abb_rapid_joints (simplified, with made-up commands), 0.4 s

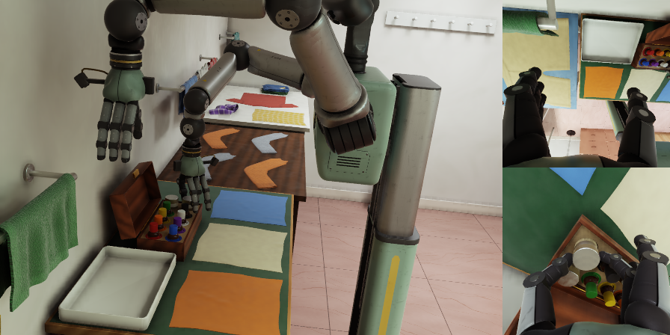R joints 103 25 -118 106 -64 5 36, 494 -112 85, 1 2 -100, -68 74 1, 36, tips 0 -28 145, 23 78 145, 0 26 146, -23 77 145. L joints -24 146 22 84 -80 51 -158, 522 425 423, 0 0 -100, 0 -100 0, 126, tips 0 76 145, 23 -74 147, 0 -74 147, -23 -74 147. Torso joints 739. Base. Camera 207 1389 733, 6 -94 -33, -99 -9 8
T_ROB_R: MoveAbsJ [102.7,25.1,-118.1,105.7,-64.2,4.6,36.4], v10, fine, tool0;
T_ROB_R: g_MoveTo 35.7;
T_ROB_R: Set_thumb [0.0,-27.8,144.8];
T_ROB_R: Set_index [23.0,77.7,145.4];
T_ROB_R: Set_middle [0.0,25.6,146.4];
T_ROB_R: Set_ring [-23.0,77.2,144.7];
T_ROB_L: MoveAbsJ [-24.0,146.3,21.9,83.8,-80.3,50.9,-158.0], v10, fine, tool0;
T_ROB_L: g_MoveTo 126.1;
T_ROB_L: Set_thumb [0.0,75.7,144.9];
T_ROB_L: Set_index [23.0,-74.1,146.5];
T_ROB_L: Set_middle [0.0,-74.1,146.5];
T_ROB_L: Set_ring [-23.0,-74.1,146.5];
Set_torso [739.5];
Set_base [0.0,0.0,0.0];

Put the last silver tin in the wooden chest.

T_ROB_R: MoveAbsJ [102.4,25.0,-118.2,105.6,-64.1,4.4,36.3], v10, fine, tool0;
T_ROB_R: g_MoveTo 38.3;
T_ROB_R: Set_thumb [0.0,-28.8,144.8];
T_ROB_R: Set_index [23.0,77.6,145.5];
T_ROB_R: Set_middle [0.0,27.4,146.6];
T_ROB_R: Set_ring [-23.0,77.3,144.6];
